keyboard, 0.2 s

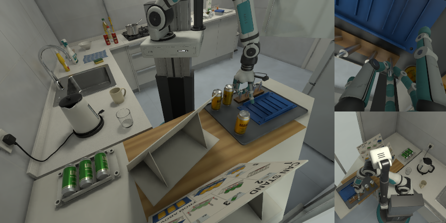R 364 567 732, 0 100 0, -100 0 7, 10, tips 0 -12 146, 96 -31 142, 7 10 146, -8 11 146, -98 -32 141. Camera 637, -9 67 74, 99 13 0

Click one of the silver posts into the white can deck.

> r15 x10 little 2 0 1
